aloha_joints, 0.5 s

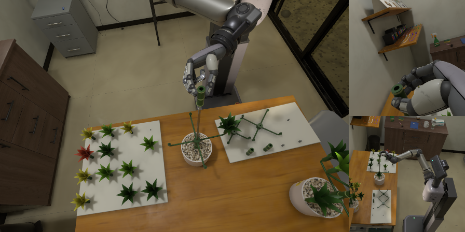R joints 139 55 53 101 43 88 -15, 598 -346 483, 91 -18 -36, -19 -98 0, 12, tips 13 26 104, 20 51 105, 5 51 106, -9 35 47. Torso joints 842. Base. Camera 827 -409 807, -48 -1 -88, 13 99 -9
[2.420, 0.953, 0.928, 1.756, 0.753, 1.529, -0.257, 0.15, 0.013, 0.026, 0.104, 0.020, 0.051, 0.105, 0.005, 0.051, 0.106, -0.009, 0.035, 0.047, 0.842, 0.000, 0.000, 0.000]

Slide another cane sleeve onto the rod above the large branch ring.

[2.398, 0.956, 0.915, 1.765, 0.734, 1.520, -0.226, 0.00, 0.013, 0.035, 0.102, 0.019, 0.047, 0.104, 0.005, 0.046, 0.103, -0.009, 0.036, 0.047, 0.842, 0.000, 0.000, 0.000]
